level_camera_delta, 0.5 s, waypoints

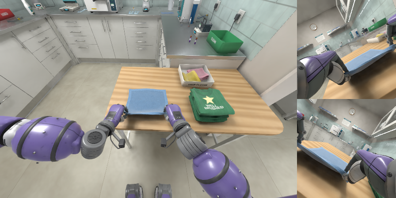R 89 456 264, -13 88 47, -6 -48 88, 0, tips 16 39 124, 17 56 125, 7 45 62, -10 43 56. L -117 455 262, 18 87 46, -8 48 -88, 0, tips 15 -40 123, 16 -57 125, 6 -45 63, -10 -44 56. Base. Head 0 52. Camera 1311, 0 78 62, 100 0 0

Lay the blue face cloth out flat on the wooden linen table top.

R500519469499500500500t500506498i501493498m500500500r500500500 L500519469499501500500t501496499i501507498m500500500r500500500
